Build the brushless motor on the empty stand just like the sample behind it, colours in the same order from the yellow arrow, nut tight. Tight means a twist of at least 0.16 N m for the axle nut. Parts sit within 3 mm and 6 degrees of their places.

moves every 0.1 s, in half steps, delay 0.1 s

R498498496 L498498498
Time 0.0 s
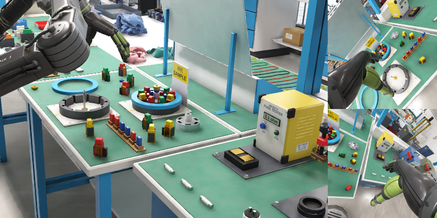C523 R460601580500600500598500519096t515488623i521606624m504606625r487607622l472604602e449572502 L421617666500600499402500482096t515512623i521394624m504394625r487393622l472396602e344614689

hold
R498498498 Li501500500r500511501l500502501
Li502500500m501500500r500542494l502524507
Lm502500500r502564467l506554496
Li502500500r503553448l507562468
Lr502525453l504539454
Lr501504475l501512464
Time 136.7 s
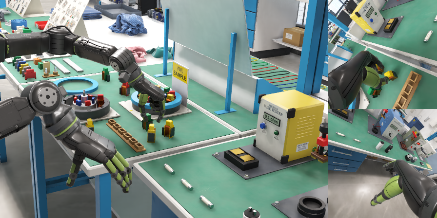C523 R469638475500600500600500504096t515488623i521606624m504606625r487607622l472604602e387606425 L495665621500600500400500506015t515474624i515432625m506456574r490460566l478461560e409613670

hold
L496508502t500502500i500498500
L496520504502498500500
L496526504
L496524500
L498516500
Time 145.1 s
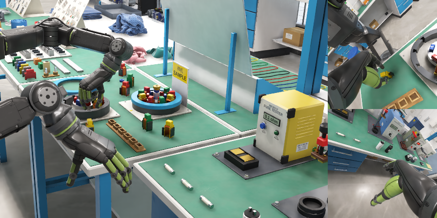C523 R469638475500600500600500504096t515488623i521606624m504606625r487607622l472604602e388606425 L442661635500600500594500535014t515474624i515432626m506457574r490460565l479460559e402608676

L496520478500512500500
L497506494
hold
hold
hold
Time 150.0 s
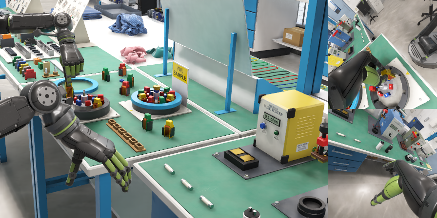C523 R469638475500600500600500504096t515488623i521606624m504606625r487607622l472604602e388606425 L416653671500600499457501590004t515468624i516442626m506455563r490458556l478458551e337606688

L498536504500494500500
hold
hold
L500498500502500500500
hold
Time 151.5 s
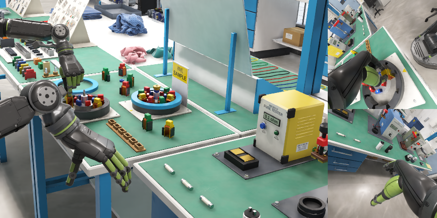C523 R469638475500600500600500504096t515488623i521606624m504606625r487607622l472604602e388606425 L417664672499600498450501587004t515468624i516442626m506455563r490458556l478458551e334606687

L500524500
L500514500
hold
hold
Lt502491498i502510497r500499500
L500496502t501497499i501503499
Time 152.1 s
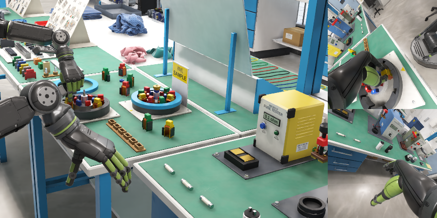C523 R469638475500600500600500504096t515488623i521606624m504606625r487607622l472604602e388606425 L417668672499600498450501587004t515468624i516442626m506455563r490458556l478458551e335606688

Re500498500 L500490502t500501500i500499500r500501500e498508500
L500482500t499503500i499497500r500501500
L504466498500498500500t499505500i499495500
L510456495498494500500t500508500i499490499m500501505r500500503l501502502
L533460487498480500500t500503500i499493499m500501504r500501503l501503503
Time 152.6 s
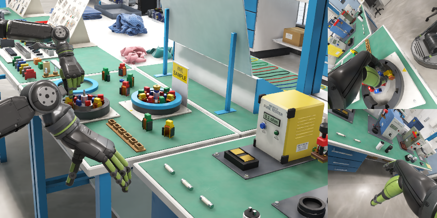C523 R469638475500600500600500504096t515488623i521606624m504606625r487607622l472604602e388606425 L417663673499600498449501586010t515472625i515438626m506455563r490459556l478458551e335607687

L558474478500464500500i500496499m500501508r500501507l500502505
L579488470502452500500m500500504
L593498467502442500500i500501500m500499504l500500502
L599502464500438500500m500500502r500500502l501500502
L601502462500438500500m500500502r500500502
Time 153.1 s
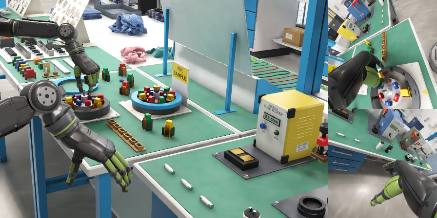C523 R469638475500600500600500504096t515488623i521606624m504606625r487607622l472604602e388606425 L435659665499600499419500559015t515474625i515432625m507456571r490460563l478461556e342607689

L599502462502438498500m500500502r500500502e581500510
L599502462502438498500m500500502r500500502l500500502e591498505
L601502462502436498500e608496497
L601504462502436498500m500500502
L599502464502436498500
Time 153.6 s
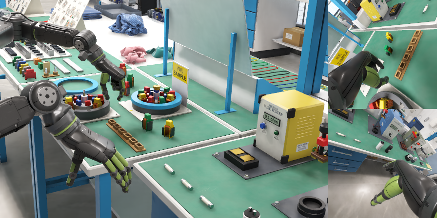C523 R469638475500600500600500504096t515488623i521606624m504606625r487607622l472604602e387606425 L462660655499600499400499505014t515474625i515432625m507456573r490460566l479461559e365607690

L599502464502436500500
L597502464502438500500
L591506467502442500500e621500440
L568518475502456500500
L543524484504472500500
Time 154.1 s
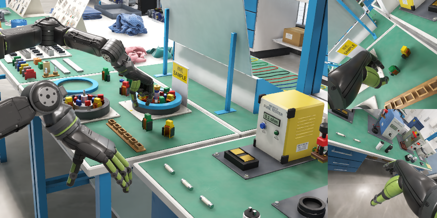C523 R469638475500600500600500504096t515488623i521606624m504606625r487607622l472604602e387606425 L488661645500600498412499452014t515474625i515432625m507456574r490460566l479461559e398608679

L518518494502484500500
hold
hold
hold
hold
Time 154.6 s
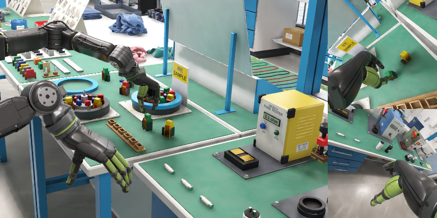C523 R469638475500600500600500504096t515488623i521606624m504606625r487607622l472604602e387606425 L491664643500600499417499444014t515474625i515432625m507456574r490460566l479461559e406609673

hold
L496510502t500502500i500498500
L494520505502502500500
L496526504t500502500i500498500
L498526502
L498518500
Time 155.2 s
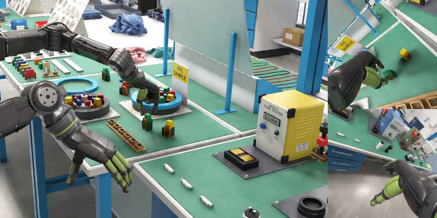C523 R469638475500600500600500504096t515488623i521606624m504606625r487607622l472604602e387606425 L491668644500600500417500444017t515476625i515431625m507456575r490460566l479461559e406611673

hold
hold
hold
Lt500494500i500505500
hold
Lt500494500i500505500
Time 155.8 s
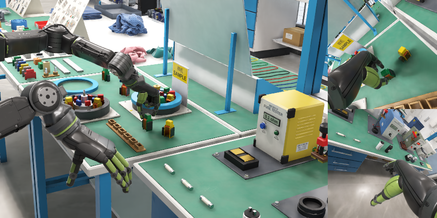C523 R469638475500600500600500504096t515488623i521606624m504606625r487607622l472604602e387606425 L491671644500600500417500444017t515475625i515431625m507456575r490460566l479461559e406612673

Lt500495500i500505500
Lt500496500i500505500
Lt500495500i500505500
Lt500501500i501505500
Lt500498499i500502499
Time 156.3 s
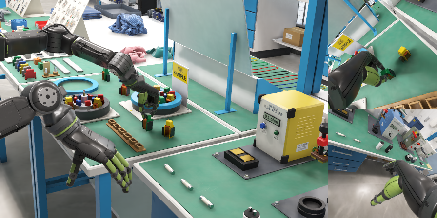C523 R469638475500600500600500504096t515488623i521606624m504606625r487607622l472604602e387606425 L491671644500600500417500444005t515468625i515439626m507456575r490460566l479461559e406612673

Lt501493498i501506498m500500499r500500499
Lt501487496i501508497m500500497r500500497l501500498
Lt501486496i502510497
Lt501488496m500500497r500500497l501499497
Li502511497m500500497r500500497l501500497
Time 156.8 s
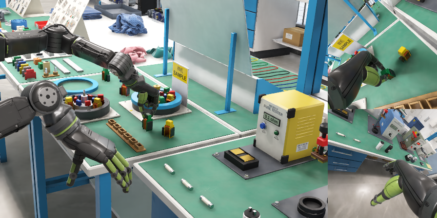C523 R469638475500600500600500504096t515488623i521606624m504606625r487607622l472604602e387606425 L491671644500600500417500444003t515466624i516440625m507456572r490460564l479461558e406612673

Lt501489497m500500497
Lm500500497r500500497l500500498
hold
Li501511496m500500497r500499497l500500498
L494486503
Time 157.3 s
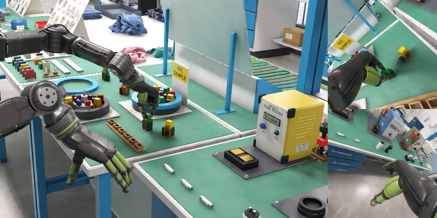C523 R469638475500600500600500504096t515488623i521606624m504606625r487607622l472604602e387606425 L491671644500600500417500444003t515467624i516440626m507456568r490460560l479461554e406612673

L491466507500504500500m500500497r500499497l500499498
L478450520500516498500
L456450539498532500500m500500497r499499498
L435456557498544500500e405478556
L426460566500550500500m500499498r500499499l500499499e389482555
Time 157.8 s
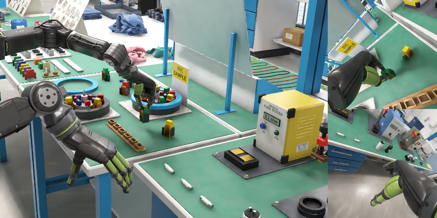C523 R469638475500600500600500504096t515488623i521606624m504606625r487607622l472604602e387606425 L486663648500600500411500455004t515467624i516441625m507456565r490459557l479460552e398609679

L422464568500554500500e386490546
Re502500500 L424464568500554500500e391492531
L424464566498554500500
L426464566498554500500
L424464568500556500500
